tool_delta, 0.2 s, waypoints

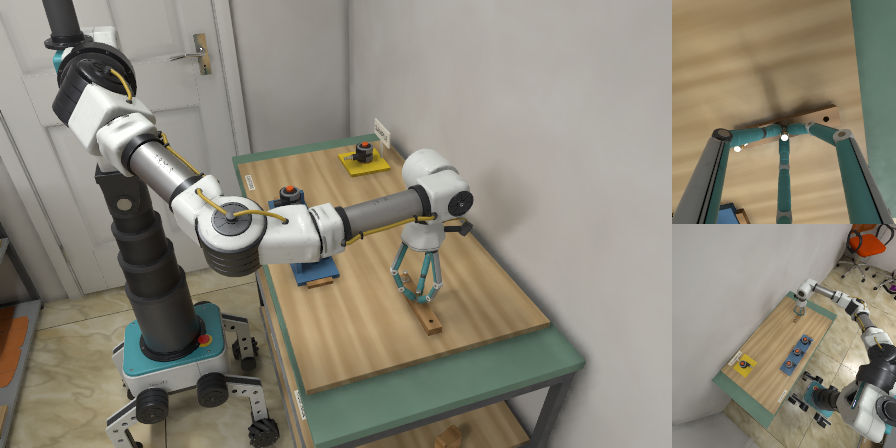R 151 731 750, 0 100 0, -47 0 -88, 8, tips 0 -10 200, 10 6 199, -8 5 200. Base. Camera 782, -2 59 81, 100 3 0

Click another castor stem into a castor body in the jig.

R500500500500500500492t500514494i483490492m517490492 B500500500
